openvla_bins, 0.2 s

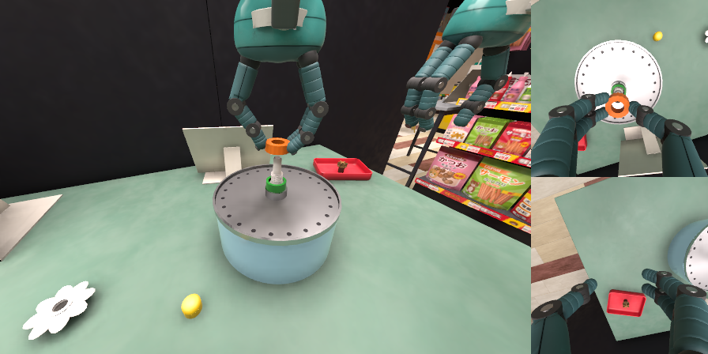R 268 -90 267, 0 86 50, -98 9 -16, 62, tips 0 -40 146, 12 39 147, -12 39 147. L 14 -51 235, 0 86 51, -100 -3 5, 24, tips 0 20 145, 12 -21 146, -12 -22 147. Base. Head -11 30. Camera 251, 0 -87 -50

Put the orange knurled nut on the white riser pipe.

128 128 128 128 128 128 127 128 128 128 128 128 128 128 128 128 128 131 130 128 128 128 19 128 128 128 128 128 128 128 128 128 128 128 128 128 128
